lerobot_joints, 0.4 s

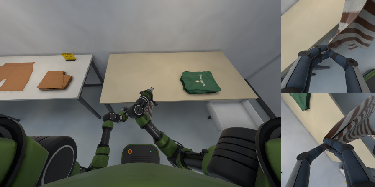R joints -48 -3 123 -80 -84 -107, 491 -63 1114, 67 -24 -70, -52 52 -68, 0, tips 0 -8 143, 12 -2 144, -12 3 146. L joints 1 -18 102 42 -73 16, 467 123 855, 76 -22 -61, -55 -73 -41, 0, tips 0 3 141, 12 -7 145, -12 -2 143. Torso joints 722. Base. Head 0 57. Camera 102 1 1714, 54 0 -84, 0 -100 0
{"right_j1.pos": -48.1, "right_j2.pos": -3.3, "right_j3.pos": 122.7, "right_j4.pos": -79.6, "right_j5.pos": -83.8, "right_j6.pos": -107.4, "right_grip.pos": 0, "right_thumb_x.pos": 0.0, "right_thumb_y.pos": -7.7, "right_thumb_z.pos": 143.4, "right_index_x.pos": 11.5, "right_index_y.pos": -2.3, "right_index_z.pos": 144.0, "right_middle_x.pos": -11.5, "right_middle_y.pos": 3.1, "right_middle_z.pos": 146.2, "left_j1.pos": 0.8, "left_j2.pos": -18.2, "left_j3.pos": 102.0, "left_j4.pos": 42.3, "left_j5.pos": -72.5, "left_j6.pos": 16.2, "left_grip.pos": 0, "left_thumb_x.pos": 0.0, "left_thumb_y.pos": 2.8, "left_thumb_z.pos": 141.4, "left_index_x.pos": 11.5, "left_index_y.pos": -6.5, "left_index_z.pos": 145.0, "left_middle_x.pos": -11.5, "left_middle_y.pos": -2.4, "left_middle_z.pos": 143.1, "t1.pos": 722.1, "forward.pos": 0.0, "left.pos": 0.0, "turn_left.pos": 0.0, "pan.pos": 0.1, "tilt.pos": 57.4}

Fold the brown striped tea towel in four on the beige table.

{"right_j1.pos": -45.6, "right_j2.pos": -8.0, "right_j3.pos": 124.4, "right_j4.pos": -78.0, "right_j5.pos": -76.3, "right_j6.pos": -106.2, "right_grip.pos": 0, "right_thumb_x.pos": 0.0, "right_thumb_y.pos": 18.2, "right_thumb_z.pos": 127.1, "right_index_x.pos": 11.5, "right_index_y.pos": -19.9, "right_index_z.pos": 132.8, "right_middle_x.pos": -11.5, "right_middle_y.pos": -19.8, "right_middle_z.pos": 132.8, "left_j1.pos": 2.6, "left_j2.pos": -18.6, "left_j3.pos": 107.9, "left_j4.pos": 34.9, "left_j5.pos": -78.0, "left_j6.pos": 15.9, "left_grip.pos": 0, "left_thumb_x.pos": 0.0, "left_thumb_y.pos": -17.8, "left_thumb_z.pos": 128.4, "left_index_x.pos": 11.5, "left_index_y.pos": 12.7, "left_index_z.pos": 134.2, "left_middle_x.pos": -11.5, "left_middle_y.pos": 12.3, "left_middle_z.pos": 134.3, "t1.pos": 722.1, "forward.pos": 0.0, "left.pos": 0.0, "turn_left.pos": 0.0, "pan.pos": -0.1, "tilt.pos": 57.5}
